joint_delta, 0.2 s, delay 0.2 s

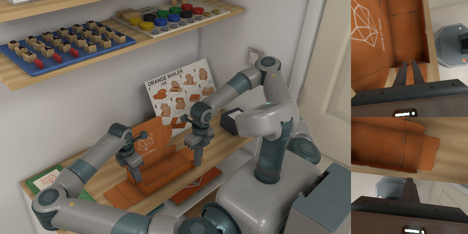R joints 110 43 -114 130 -85 73 -94, 459 -191 61, 0 1 -100, -4 -100 -1, 0. L joints 84 31 -81 107 89 -83 -16, 569 52 61, 1 -23 -97, -100 3 -2, 19. Torso joints 580. Base. Camera -249 641 1055, 59 -57 -57, -69 -72 2

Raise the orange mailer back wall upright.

R489502491501485497506500 L490497491495495503496504 T499 B500500500
